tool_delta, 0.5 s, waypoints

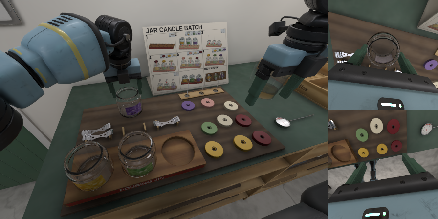R 263 209 278, -1 100 0, 96 1 27, 98. L -138 300 422, -4 99 13, 96 0 27, 82. Base. Head -16 42. Camera 404, 0 68 74, 100 0 0

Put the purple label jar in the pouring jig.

R500499500 L460524430500500501486 B500500500 E501500
